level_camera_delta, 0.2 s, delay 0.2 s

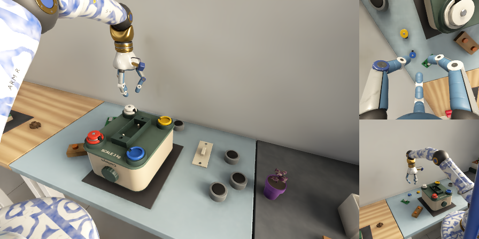R -182 320 650, 0 100 -1, -95 0 -30, 42, tips 0 -29 147, 25 14 147, -25 15 146. Base. Camera 495, 3 57 82, 100 -5 0

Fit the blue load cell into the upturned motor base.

R488576549501500500501t500500500i500500500m500500500
